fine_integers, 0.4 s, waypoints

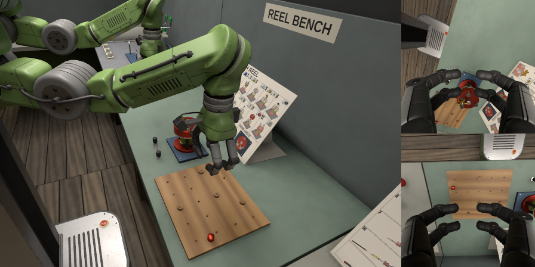R 448 -402 216, 0 0 -100, 0 100 0, 29, tips 18 -23 131, 18 22 130, -18 22 131, -18 -22 131. L 453 75 232, 0 0 -100, 93 37 0, 23, tips 18 20 131, 18 -19 131, -18 -19 131, -18 19 131. Base. Camera 229 -758 588, 38 73 -57, 90 -43 6
44757,-40150,21552,-30,-31380,-58,2867,1810,-2274,13083,1842,2193,13024,-1842,2217,13069,-1842,-2225,13076,45345,7535,23184,-17566,-25980,-34,2337,1816,2007,13092,1842,-1930,13087,-1842,-1869,13099,-1842,1941,13089,0,0,0

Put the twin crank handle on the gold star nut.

44753,-40138,21559,-59,-31388,-44,2836,1809,-2268,13084,1842,2143,12971,-1842,2139,13067,-1842,-2146,13074,42477,-1164,22489,-21626,-22783,3,2175,1816,1874,13070,1842,-1940,13098,-1842,-1897,13038,-1842,1851,13091,1,-1,3
